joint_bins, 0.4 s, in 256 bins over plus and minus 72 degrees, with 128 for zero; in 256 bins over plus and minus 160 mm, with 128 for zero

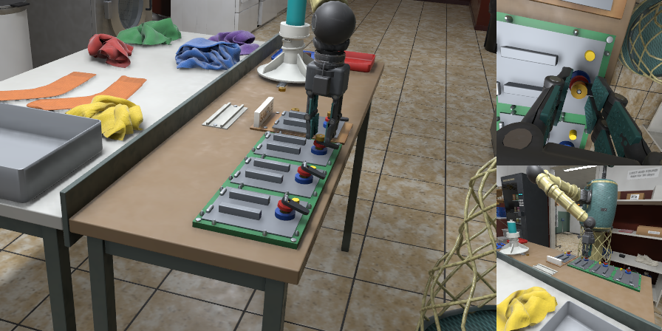R joints 103 44 43 125 -104 -54 -147, 549 -190 67, 0 0 -100, -75 66 0, 29. Torso joints 775. Camera 1073 864 515, -29 -86 -42, -95 30 5

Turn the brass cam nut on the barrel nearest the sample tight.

128 128 128 128 128 128 128 0 128
